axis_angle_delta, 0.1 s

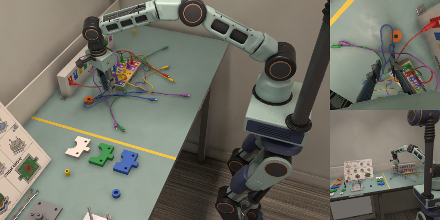R 657 154 1001, -4 -10 -99, 94 -35 0, 30. Base. Camera 27 1138 1928, 27 -69 -68, -93 -36 0

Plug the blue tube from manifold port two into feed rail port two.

position: -0.1 0.0 -0.3; rotation: 0.70 -0.53 -0.48 0.1; gripper: 1.4
base: 0.0 0.0 0.0
